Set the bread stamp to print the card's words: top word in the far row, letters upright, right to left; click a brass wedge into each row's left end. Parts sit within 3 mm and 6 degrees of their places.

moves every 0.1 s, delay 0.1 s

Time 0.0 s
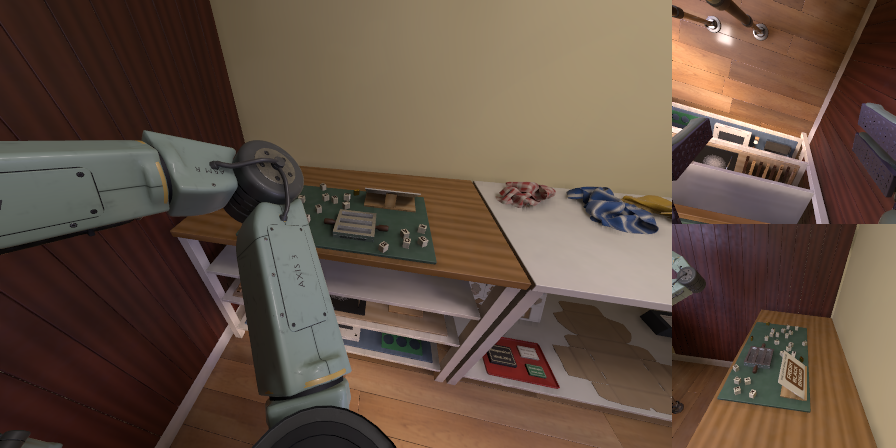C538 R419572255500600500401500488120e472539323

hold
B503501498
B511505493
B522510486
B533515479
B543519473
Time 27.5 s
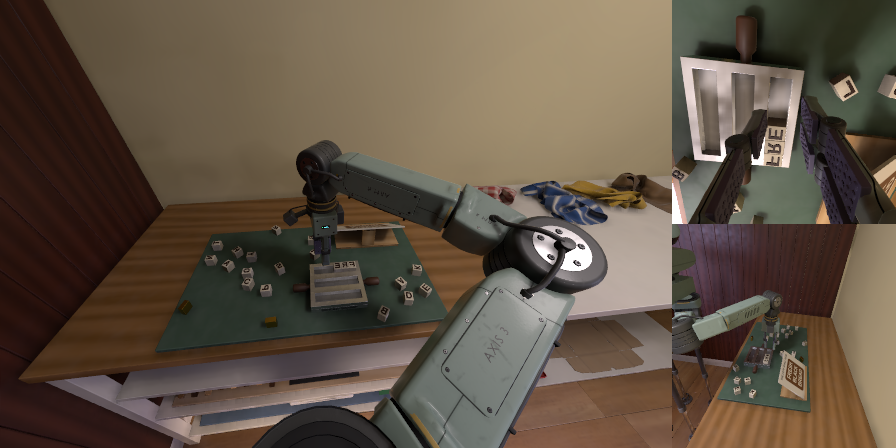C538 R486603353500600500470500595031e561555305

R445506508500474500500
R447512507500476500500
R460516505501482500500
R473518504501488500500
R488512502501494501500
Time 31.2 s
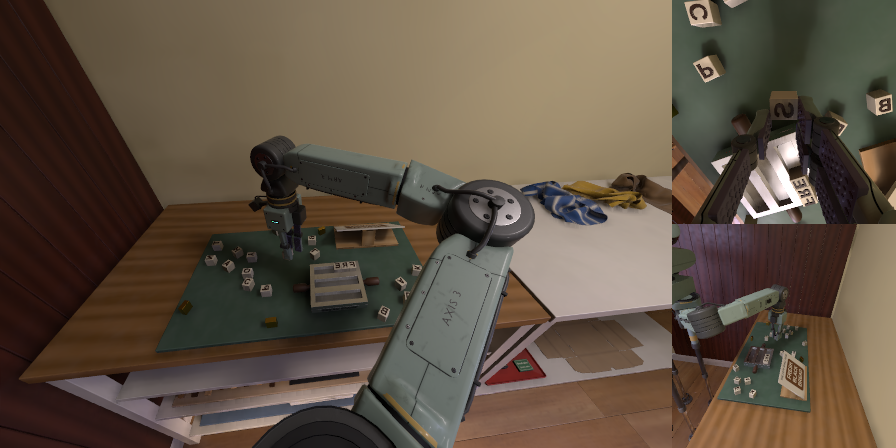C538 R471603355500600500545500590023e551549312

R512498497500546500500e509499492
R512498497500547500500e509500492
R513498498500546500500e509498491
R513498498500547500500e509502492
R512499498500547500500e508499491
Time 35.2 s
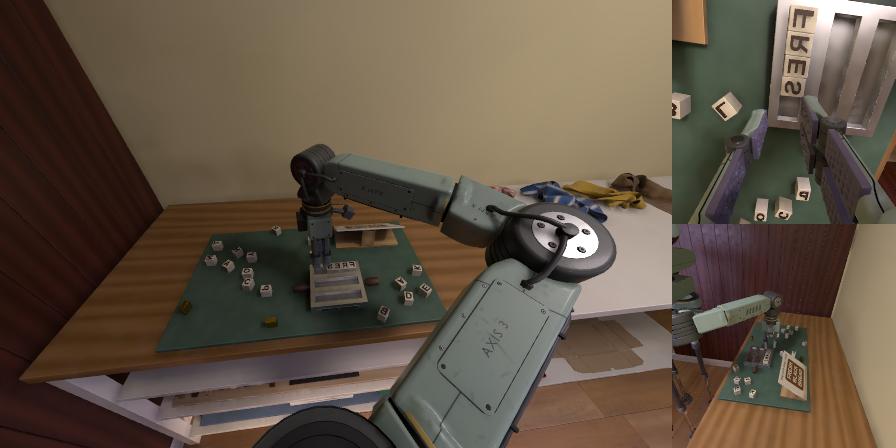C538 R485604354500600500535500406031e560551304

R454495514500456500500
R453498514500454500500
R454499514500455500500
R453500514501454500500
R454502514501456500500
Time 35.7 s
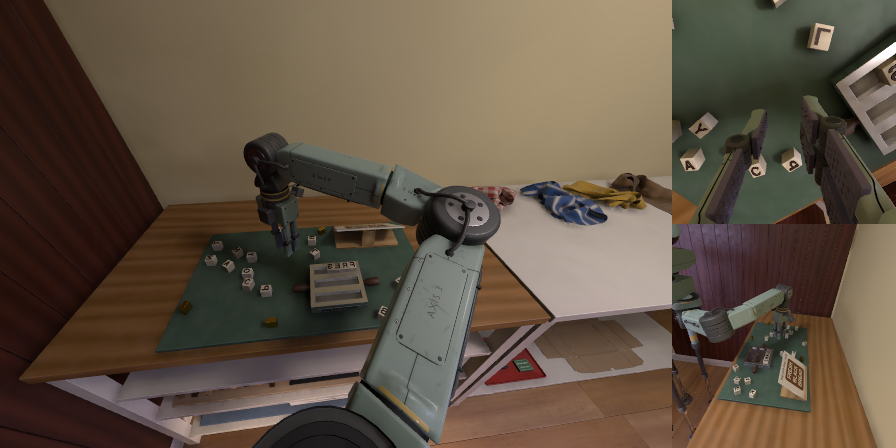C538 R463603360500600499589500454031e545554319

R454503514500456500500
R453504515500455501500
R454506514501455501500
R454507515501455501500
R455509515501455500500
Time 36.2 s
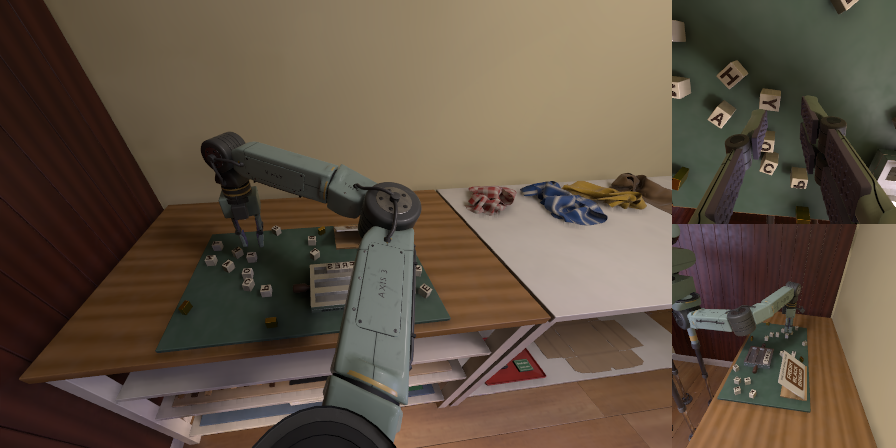C538 R436605368500600499592500540031e517560332

R459512513501460500500
R469514509501470501500
R482511506501481501500
R493506504
hold
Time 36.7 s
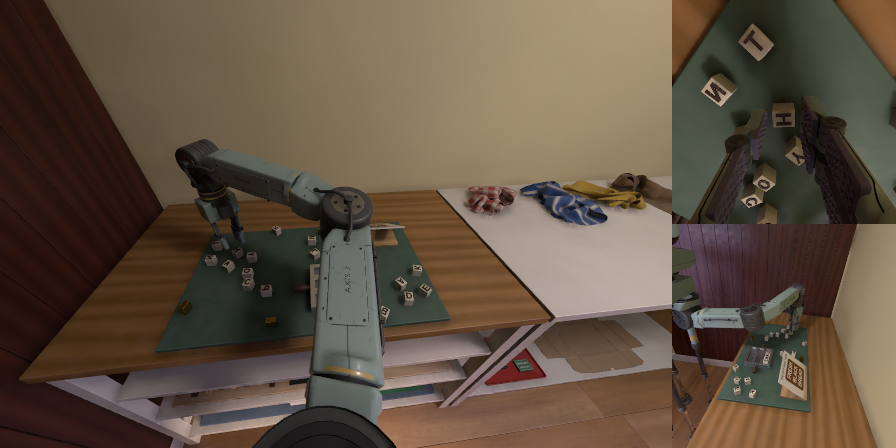C538 R422611373500600500563500577031e503564335

R500500500
hold
R500504500
R500510500
R500515500
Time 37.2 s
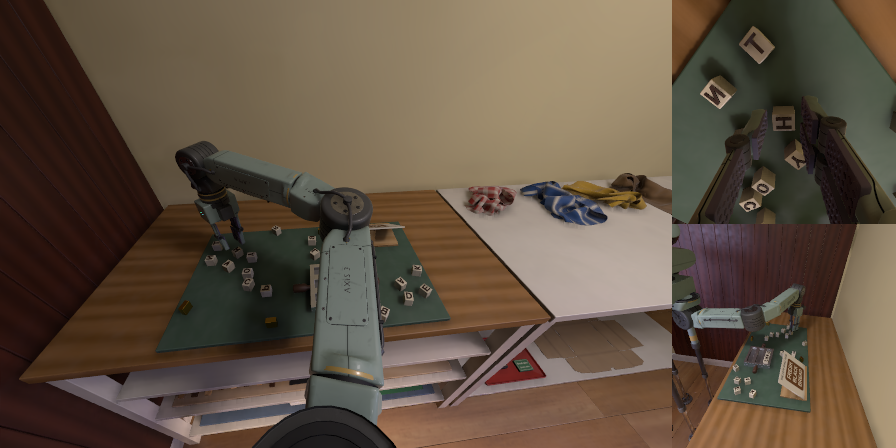C538 R422612373500600500564500577031e503564335

R500516500e501511502
R500512500
hold
hold
hold
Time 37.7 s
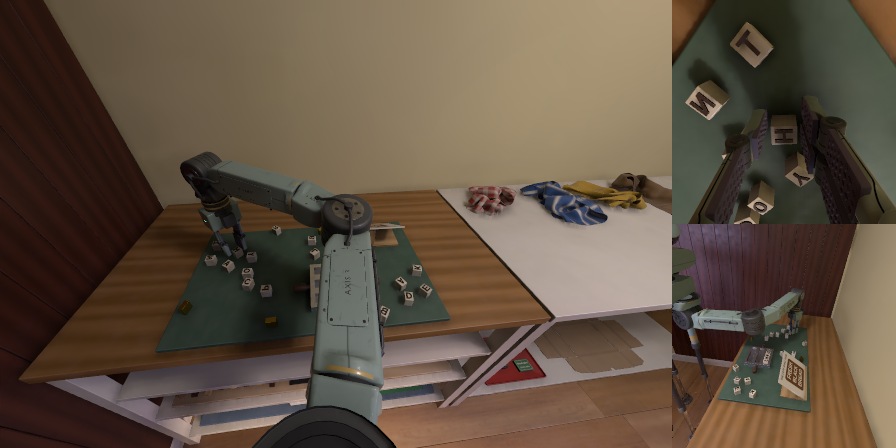C538 R422617373500600500564500577031e504568336

R500500500500500500469
hold
hold
hold
hold
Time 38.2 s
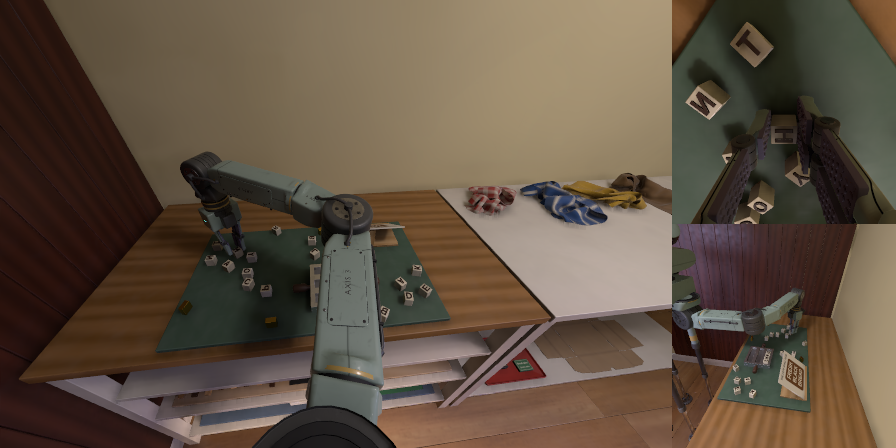C538 R422617373500600500564500577023e504568336

hold
hold
hold
R500492500
R500477500
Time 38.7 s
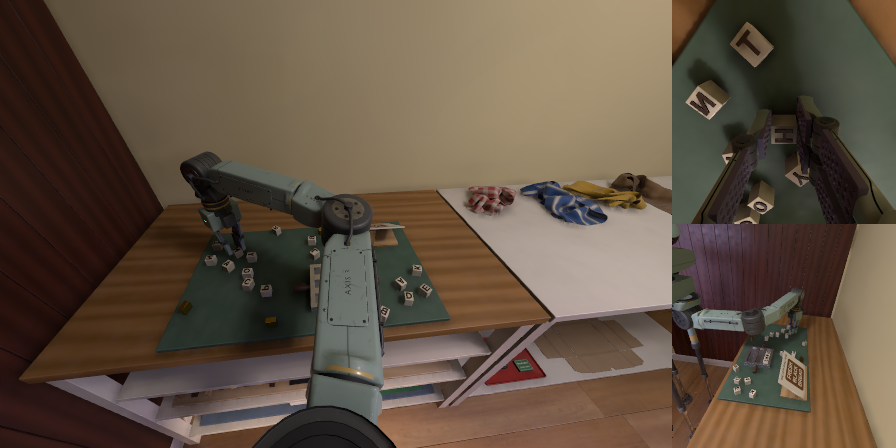C538 R422616373500600500564500577023e504567336

R509468497500497500500
R524471491500491500500
R540480487500485500500e540484491
R552486482499481500500e553484486
R559490479499479500500
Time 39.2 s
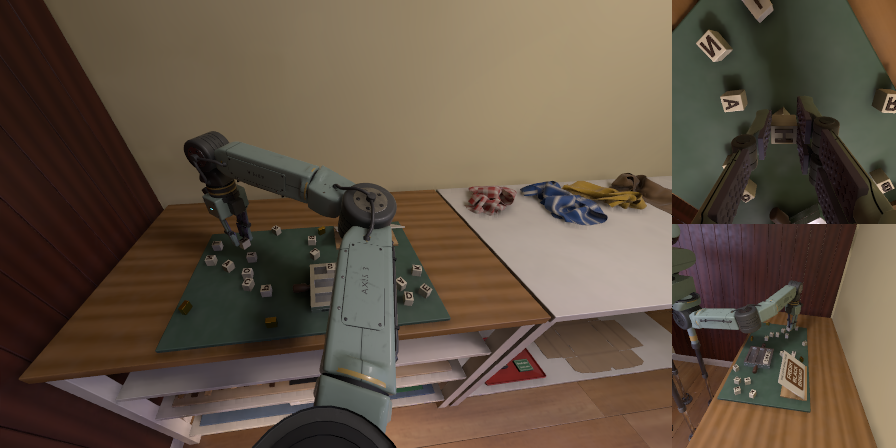C538 R437604368500600501548499588023e518559332

R562493478499478499500
R562497479499478499500e557495473
R561499479499478499500e555492468
R561501479499478499500e553500466
R562505478499477499500e552508464
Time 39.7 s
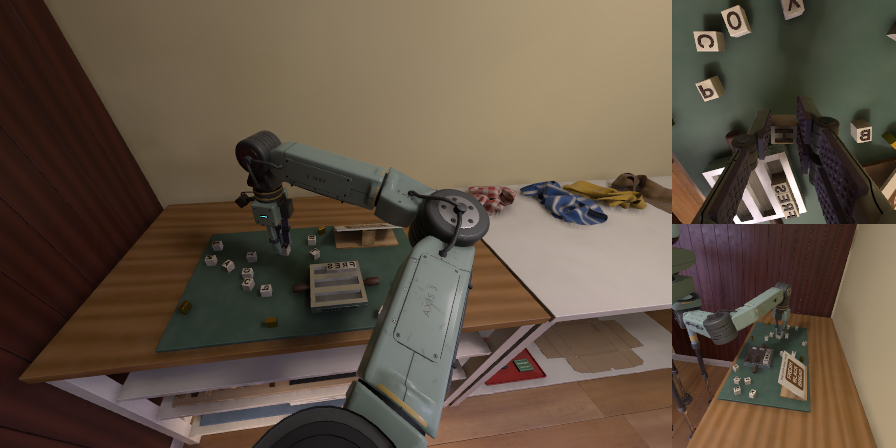C538 R465602358500600501514499599023e543557321

R553509482499480500500e543504464
R539512487499486500500e530498470
R523511492499492499500
R509506496
R502502499
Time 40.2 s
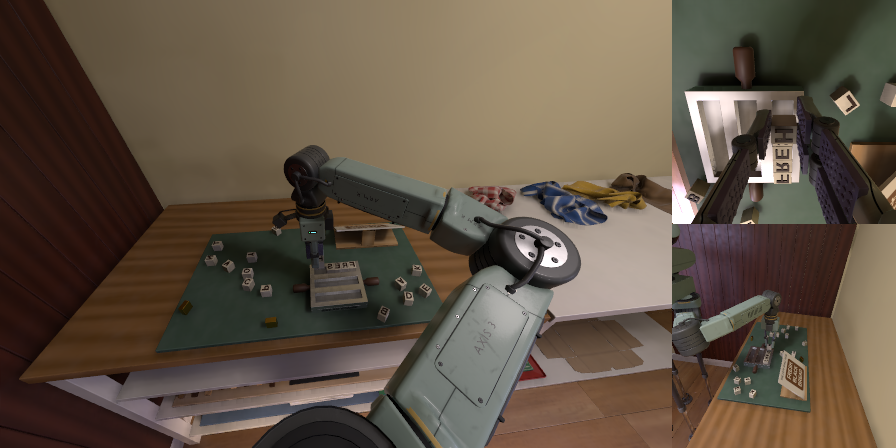C538 R486606350500600500488500599023e563559305

hold
hold
hold
R500506500500499500500
R501512500
R501515500
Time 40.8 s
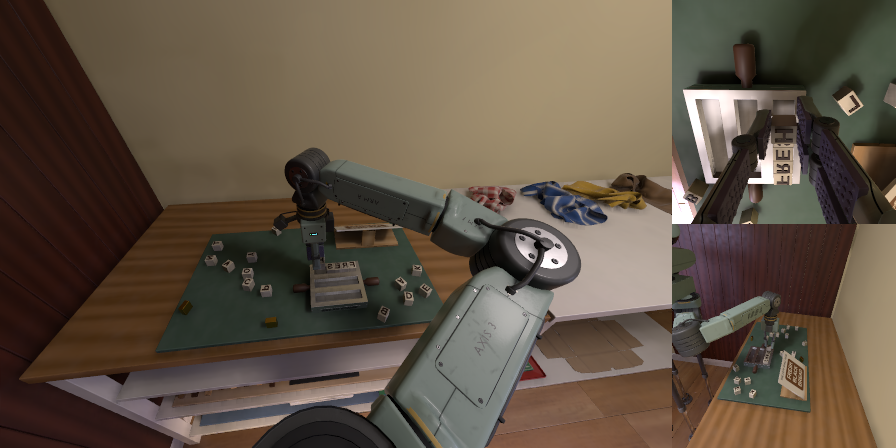C538 R486609350500600500487500599023e563560305

R501513500
R501510500
R501508500
R502505501
R502502501
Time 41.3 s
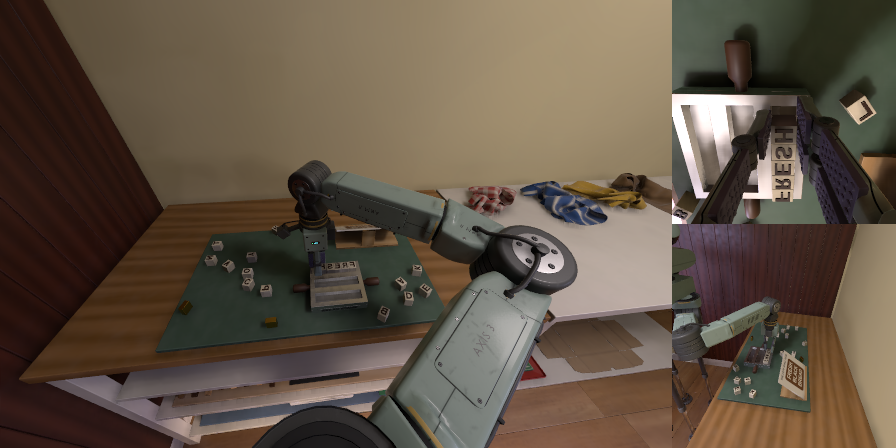C538 R487614350500600500487500599023e564562305

R502500500
hold
hold
R501500500500500500510
R501500500500500500508
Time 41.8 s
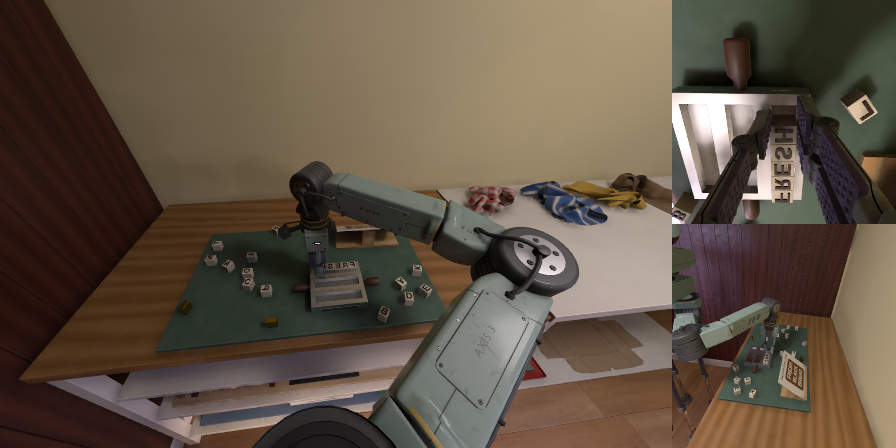C538 R487614350500600500487500599023e564563304

hold
hold
R500494500
R500482500
R506475495500503500500
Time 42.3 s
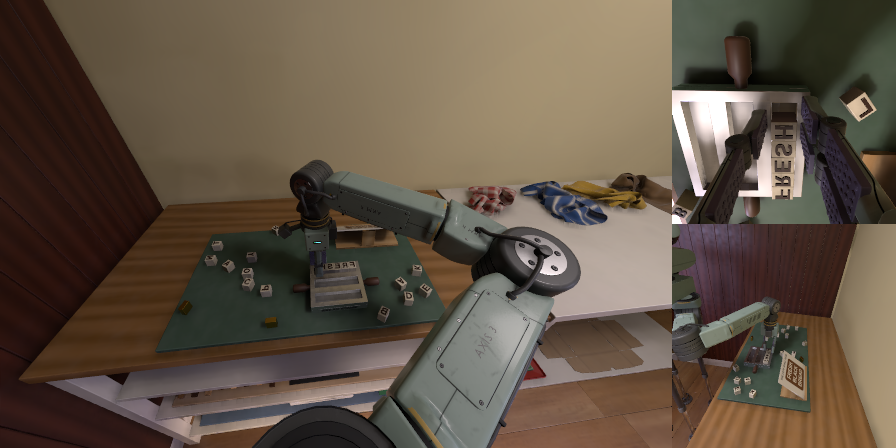C538 R487611350500600500487500599031e564561304

R518476487500509500500
R531482477500515500500
R540488470499520500500
R545493466499522500500
R548497465499523500500
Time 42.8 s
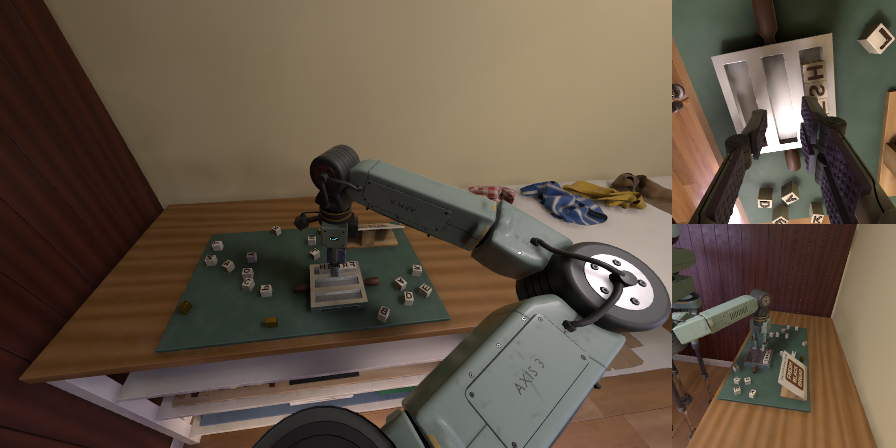C538 R504602338500600501515500599031e576557285

R547502465499523500500
R547507465499523500500
R541512469499520500500
R529514478500515500500
R517513487500509499500
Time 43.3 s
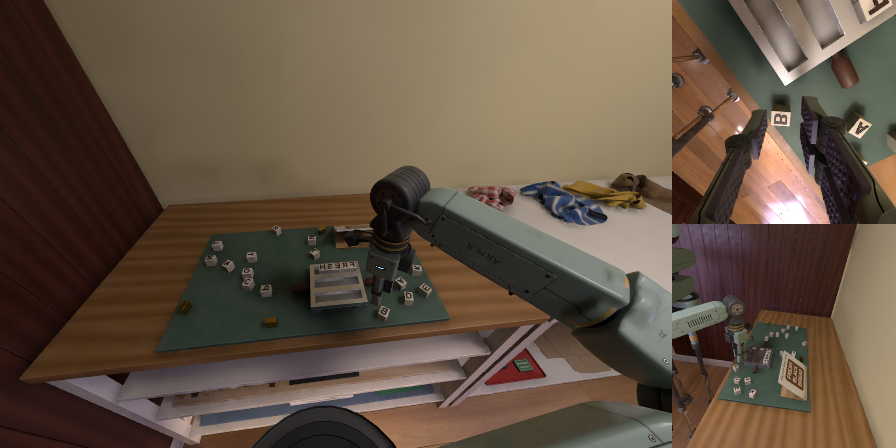C538 R525606322499600501550500587031e585562256

R507507495
hold
R500500501499500500500
hold
R500500500
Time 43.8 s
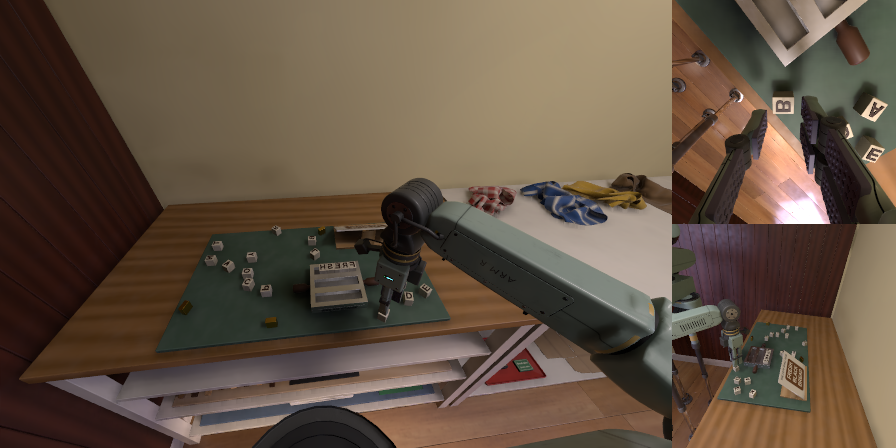C538 R527608321500600500553500585031e586562254

R499507500
R499519500500499500500
R498525500
R499521500500499500500
R500513500
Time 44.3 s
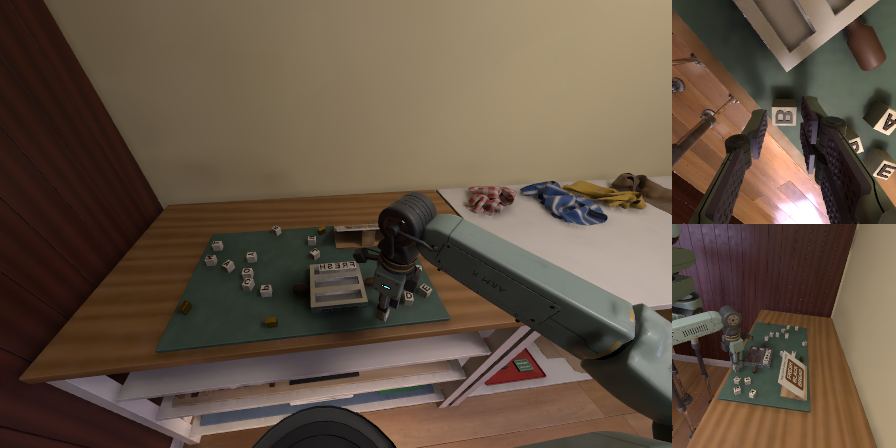C538 R527616321500600500552500586031e586566254

hold
R500501500
hold
hold
R500500500500500500469
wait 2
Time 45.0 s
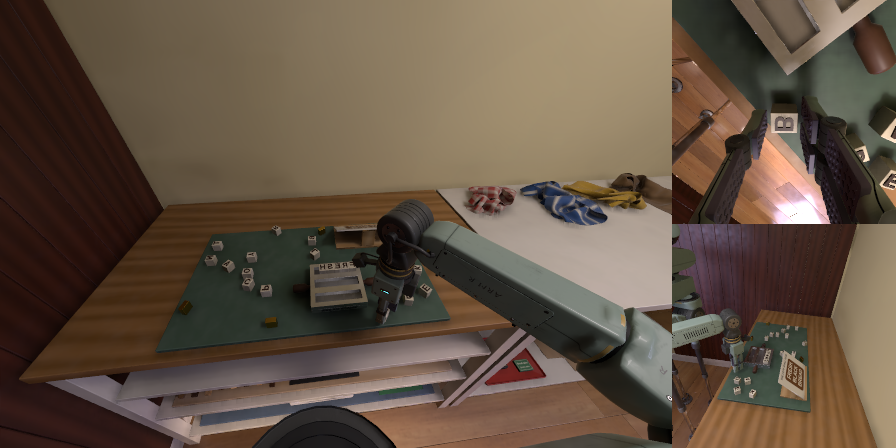C538 R527617321500600500551500586029e586567254

hold
hold
hold
hold
hold
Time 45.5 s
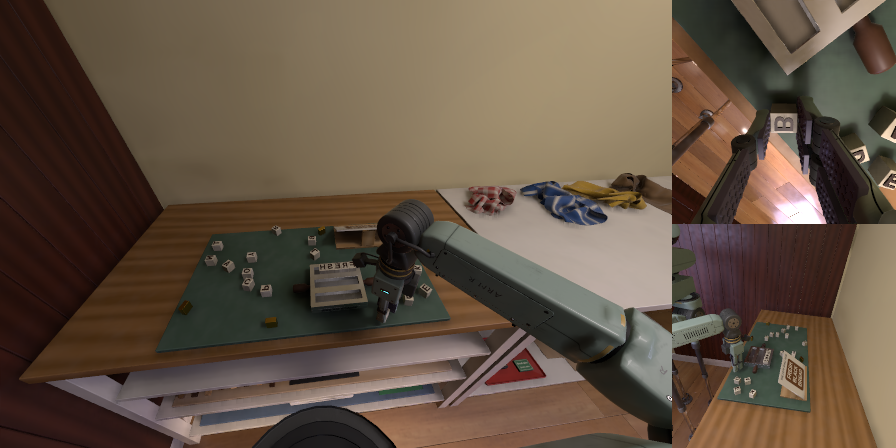C538 R527617321500600500551500586023e586567254

R500492500
R500477500
R497468504500497500500
R492469511500491500500
R485477520500483500500e490474525
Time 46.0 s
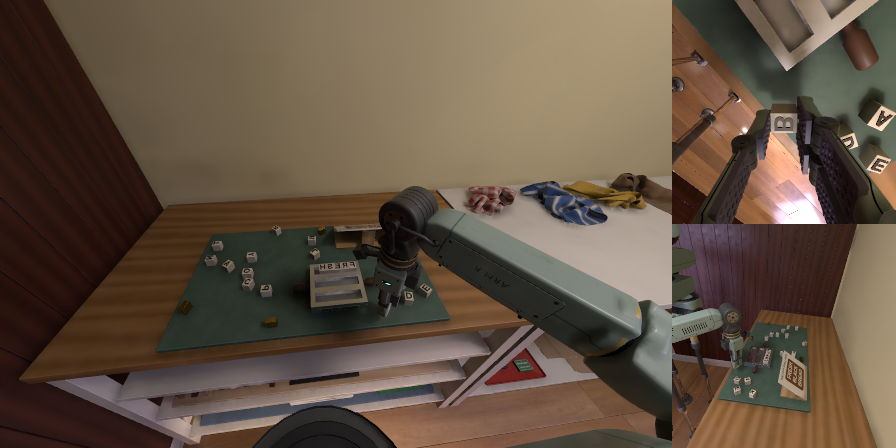C538 R526608322500600500549500587023e585562257

R478486529500475500500e488477536
R473493535500469500500e487490547
R473500537500468500500
R476506532501472500500
R483511522501481500500
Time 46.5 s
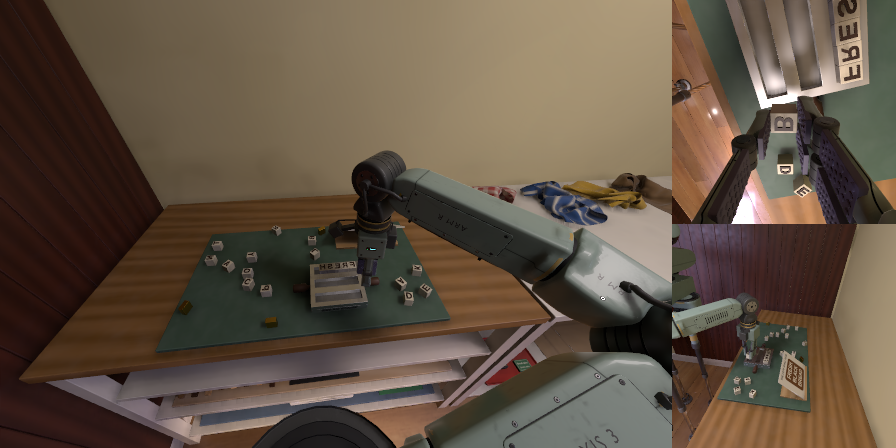C538 R514603338500600499502501600023e578557280

R491510511501490500500
R497505505501496500500
hold
hold
hold
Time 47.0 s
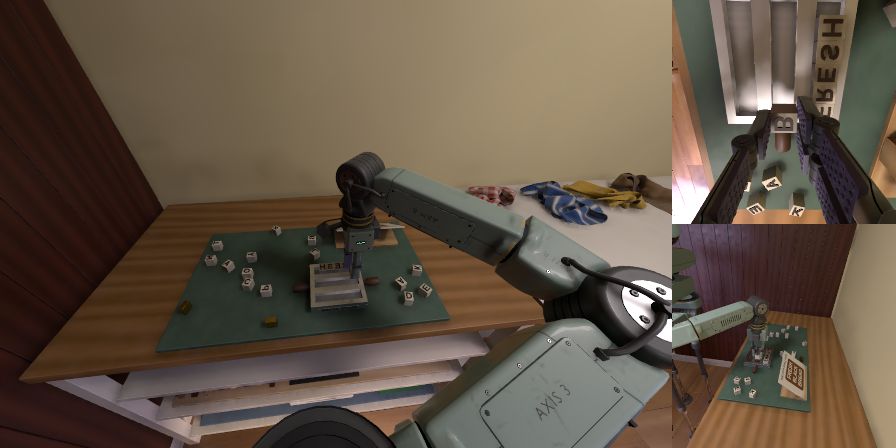C538 R510606343500600500488500599023e577559283

R500507500
R500513499
R500515499
R501513500
R501510500
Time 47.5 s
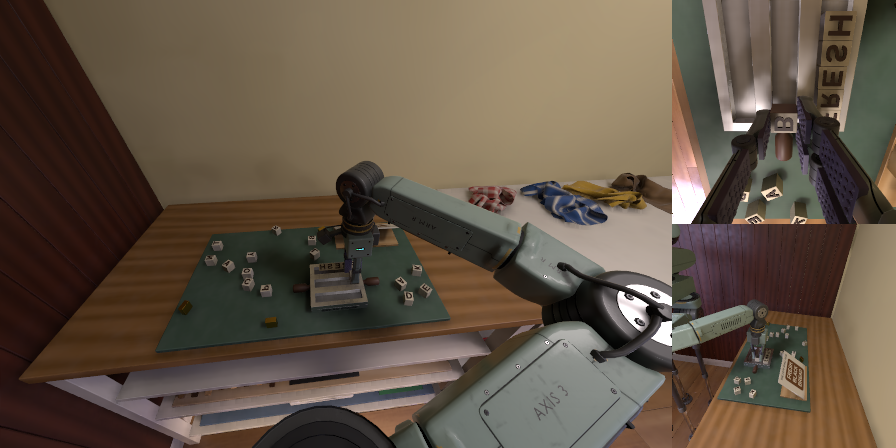C538 R510612343500600500488500599023e578562283

R501508500
R502505500
R503502501
hold
R501500500
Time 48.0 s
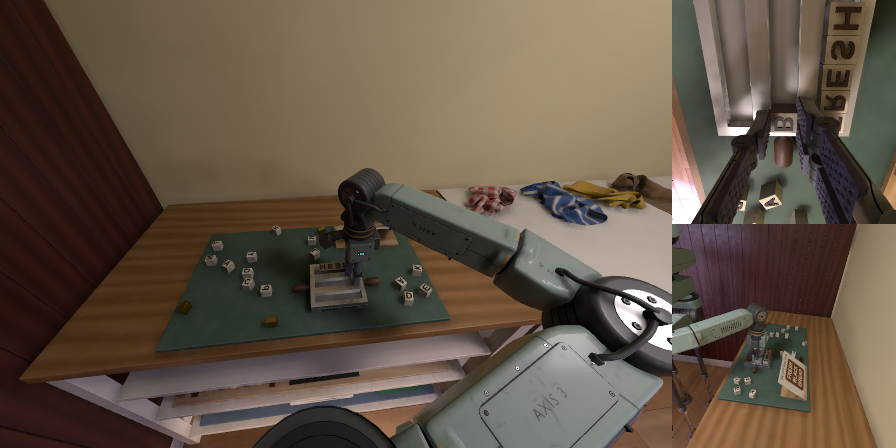C538 R511614343500600500488500599023e578563283

hold
R501500500500500500500
R501500500500500500510
R501500500500500500508
hold
hold
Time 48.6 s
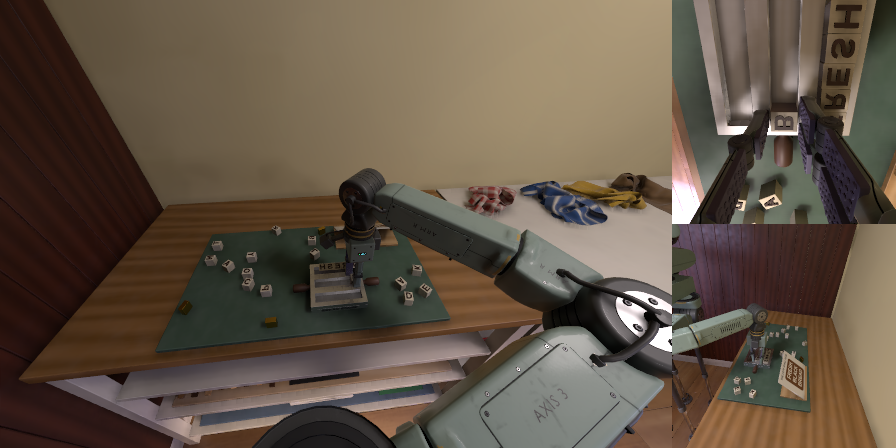C538 R511614343500600500488500599031e578563283

R500498500
R500488500
R498478502500502500500
R489475510500510500500
R479479520500519500500
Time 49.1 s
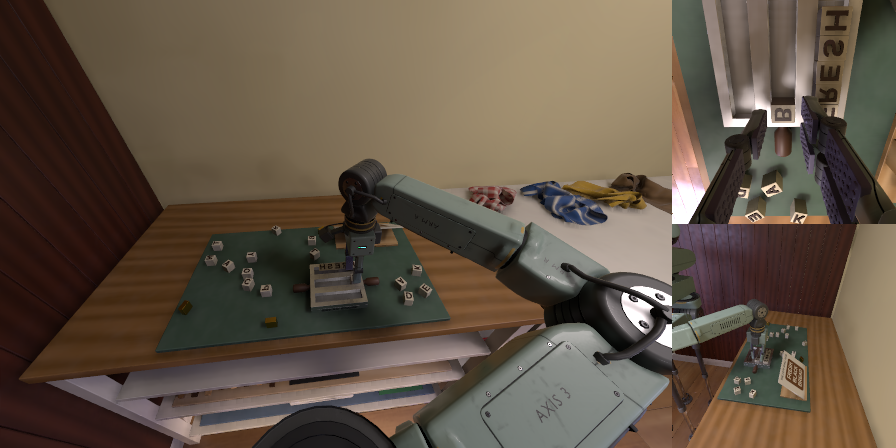C538 R510607344500600500494500600031e576559285

R468488530500528500500
R461496536500535500500
R458505539500538500500
R461512537500536500500
R471517528501527500500
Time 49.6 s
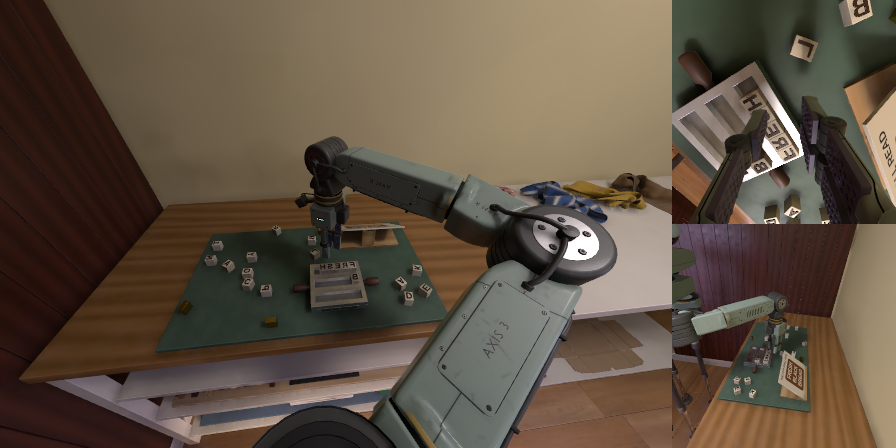C538 R491606362500600499551501586031e560550304

R481518518501518500500
R491513509501509501500
hold
R500500500501500500500
hold
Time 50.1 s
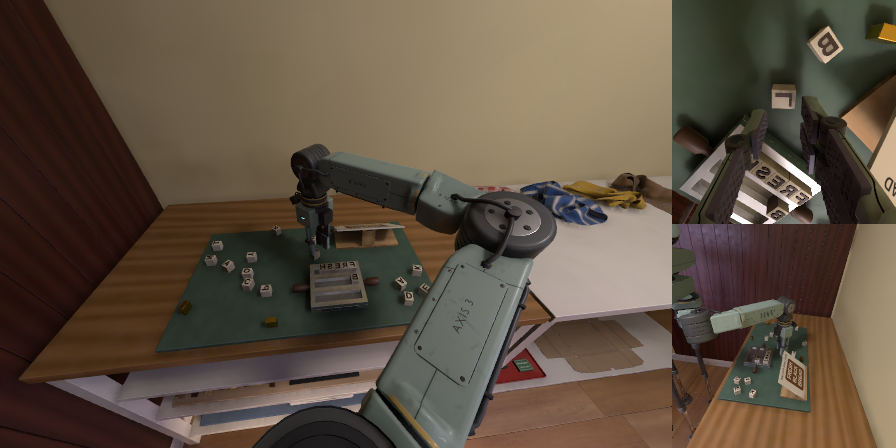C538 R486611367500600500564500576031e555551309

R500501500
R500508500
R500514500
R499516500500501500500
R499514500
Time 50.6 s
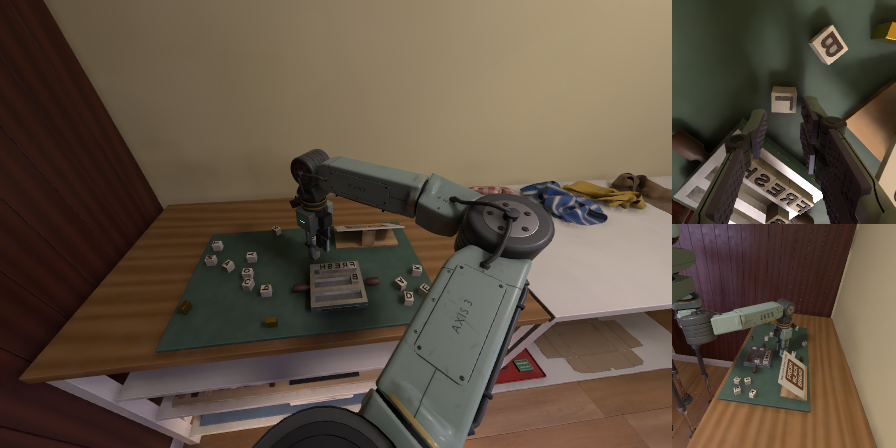C538 R485615367500600500565500576031e555553310

R500508500
R500503500
hold
hold
R500500500500500500469
hold
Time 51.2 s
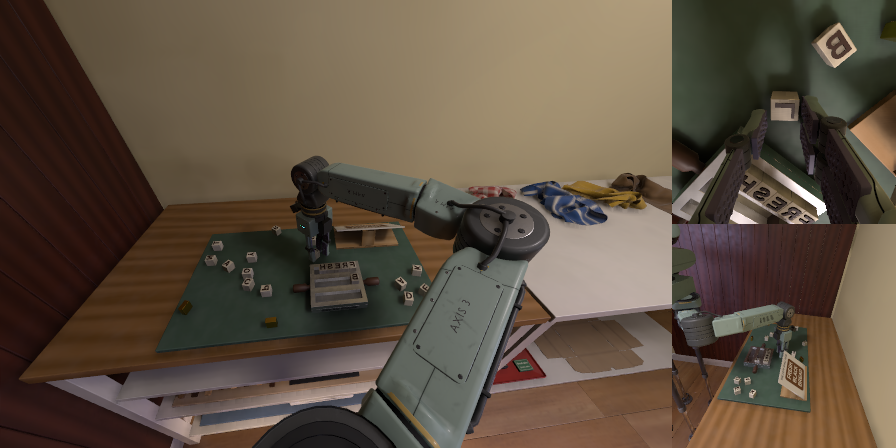C538 R485617367500600500565500576031e556554310

hold
hold
hold
hold
hold
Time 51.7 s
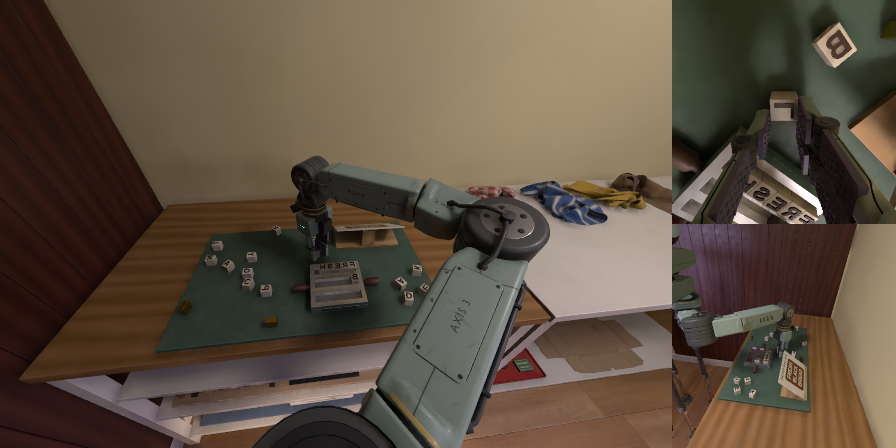C538 R485617367500600500565500576023e556554310

hold
R500497500
R500484500
R501471499500502500500
R504470495500513500500
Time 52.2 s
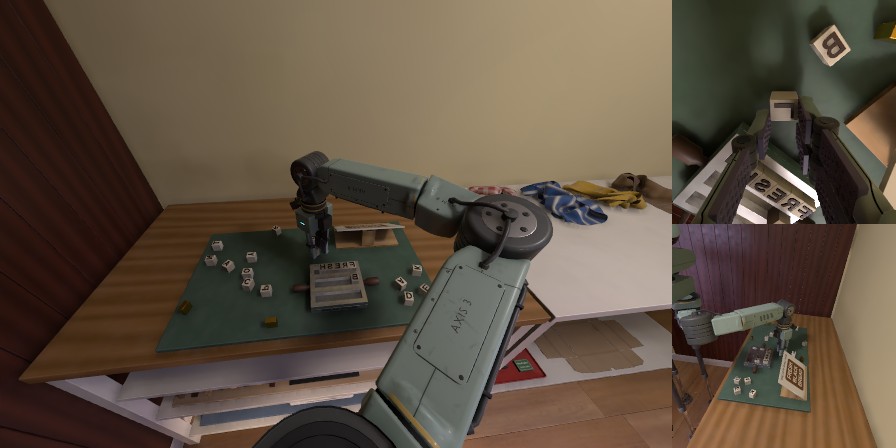C538 R485613367500600500565500576023e555553310

R507476490500525500500e507496491
R509484486500536500500e510498489
R510490485499542500500e512501488
R511493484499544500500e512501488
R511496483500544500500e512496484
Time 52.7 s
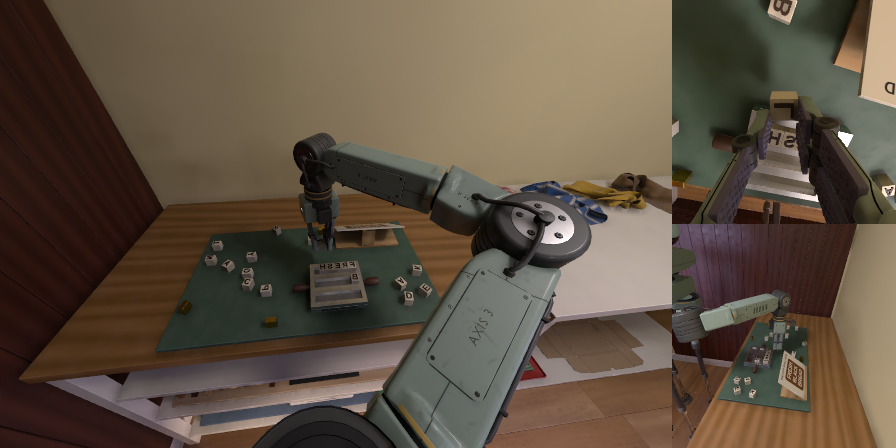C538 R490603360500600500598500522023e560549303

R511496483500545500500e513499485
R511497483500546500500e512500485
R511498484499545500500e511495483
R511500483499545500500e511501485
R511500483500544500500e511501484
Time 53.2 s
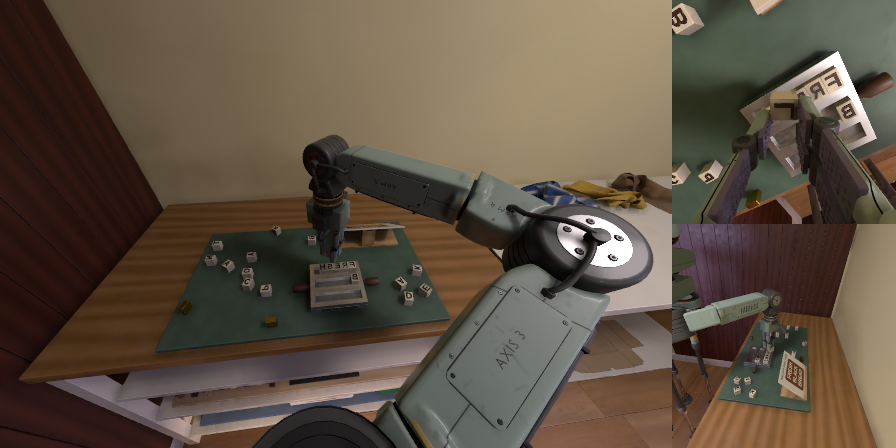C538 R496602352500600500587500450023e565548296

R511502483500544500500e512504485
R511504484500544500500e511504485
R510507484499544501500e510500483
R508509487499535501500e507496484
R506510491500524500500
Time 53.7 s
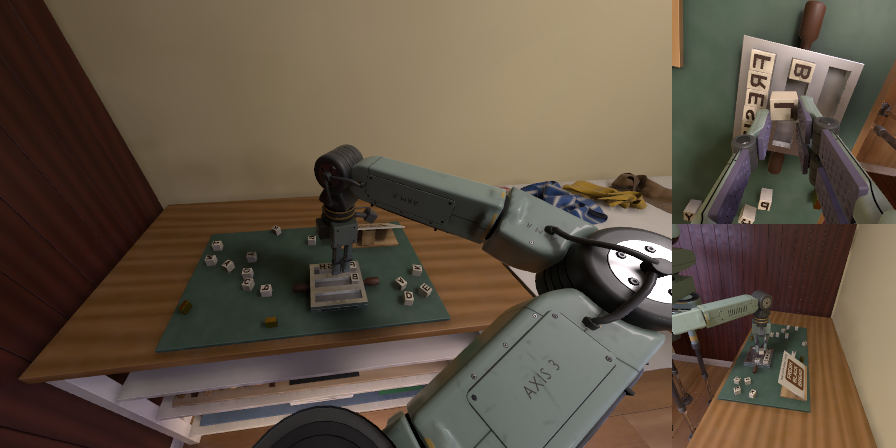C538 R501604343499600500521500402023e572548286

R503508496500512499500
hold
hold
R500500500500500500500
R500501500
R500506500
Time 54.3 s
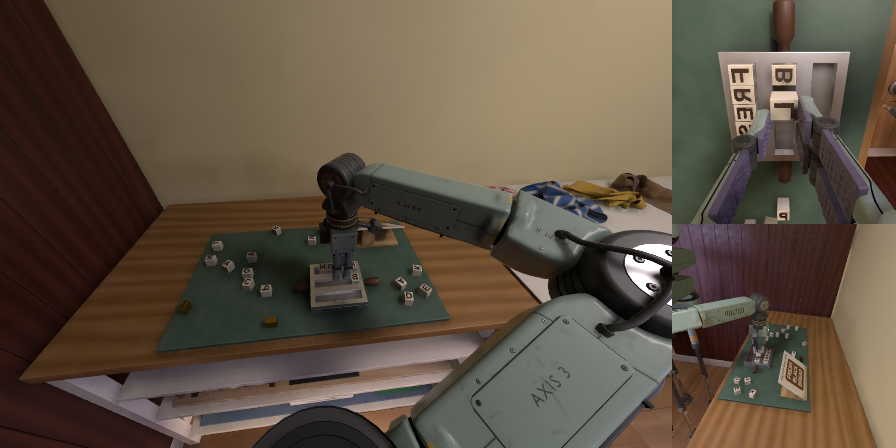C538 R502606342500600500511500401023e572547285

R500512500500499500500
R501514500
R501513500
R501510500
R501508500
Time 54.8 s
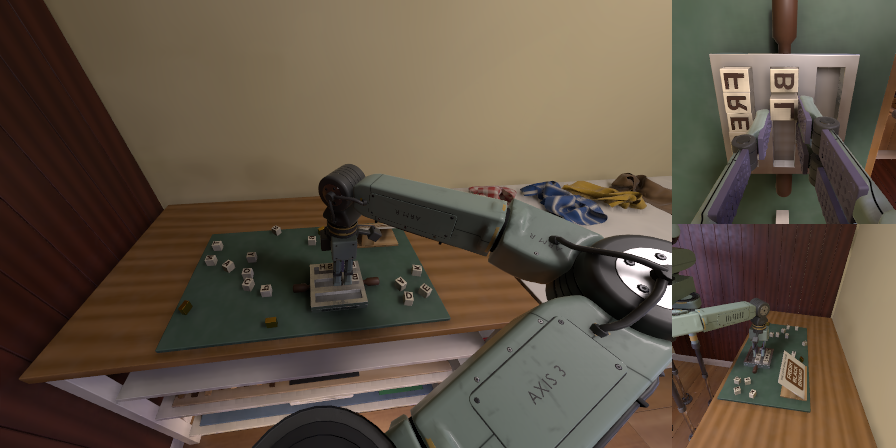C538 R502613342500600500511500401023e573550285

R502504500
R503502500
hold
hold
hold
R501500500500500500510
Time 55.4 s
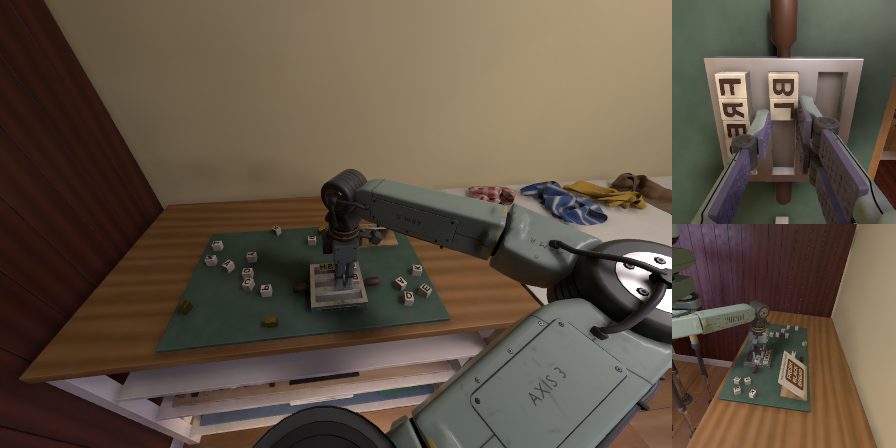C538 R503614342500600500512500401023e573551285

R501500500500500500508
hold
hold
R499493500
R499482500
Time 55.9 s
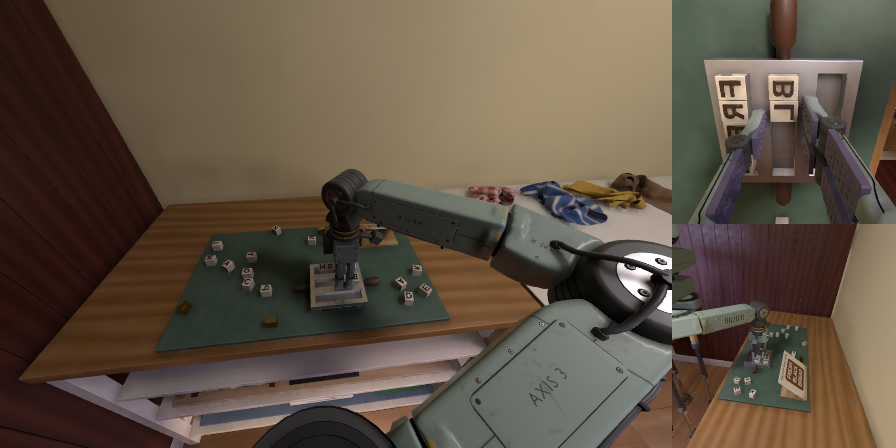C538 R503613342500600500512500401031e573550285

R492477502500493500500
R480480504500482500500
R466486508500471500500
R457491509500463500500
R452495510500459500500e473510544
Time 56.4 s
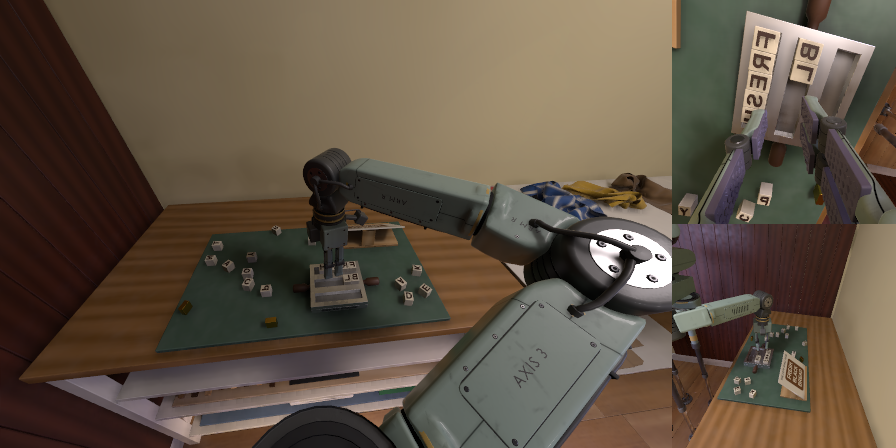C538 R491604344500600500547500412031e566548295

R451497510500457500500
R451499510500458500500
R451500510500458500500
R451501510500458500500
R452501509501458501500
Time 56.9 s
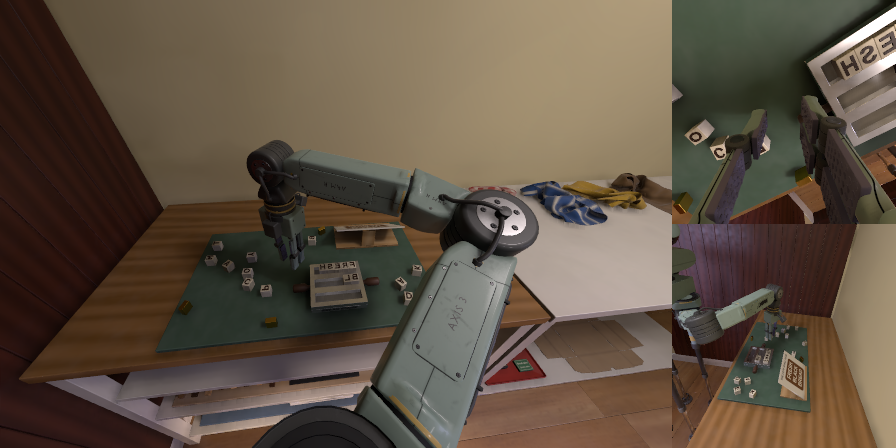C538 R465603349501600499595499470031e548553316

R452502509501457501500
R451503510500457501500
R452504511500458500500
R451505510501458500500
R451507510501458501500
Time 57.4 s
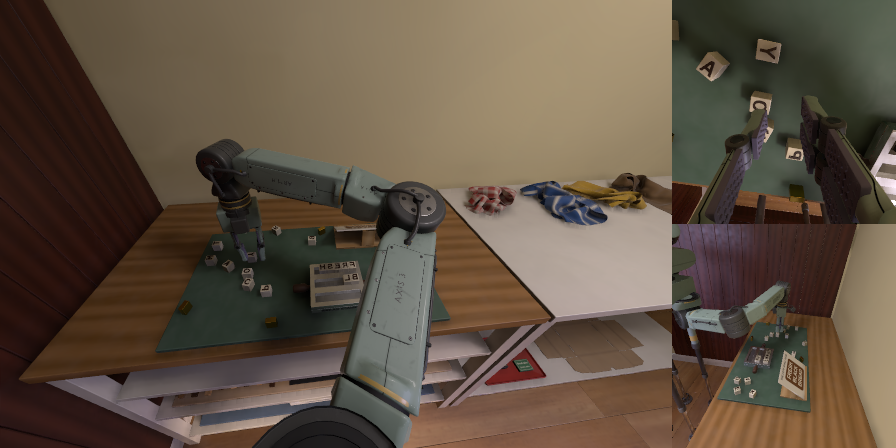C538 R440605355501600500590500544031e525558329

R451509510501457501500
R457511509501462501500
R468513506501472500500e470514508
R481511504500483500500e481512505
R492506502500492501500e493505502
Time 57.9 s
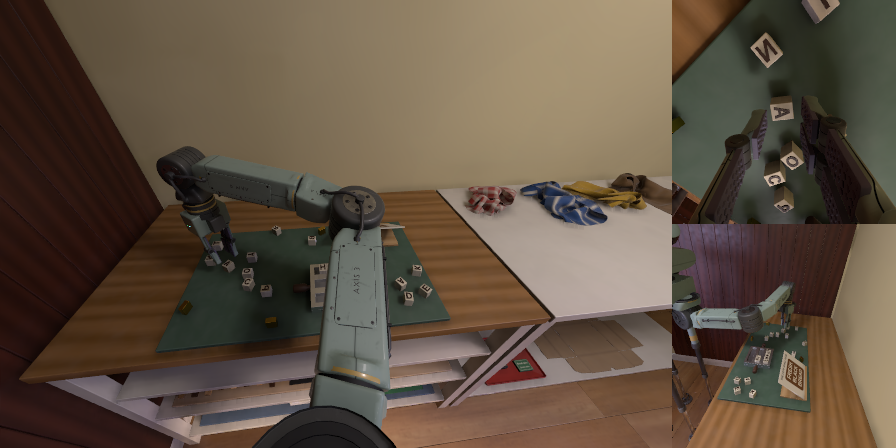C538 R420611358501600500550500586031e506564335

Re501500500
hold
hold
R500507501500499500500
R500514500
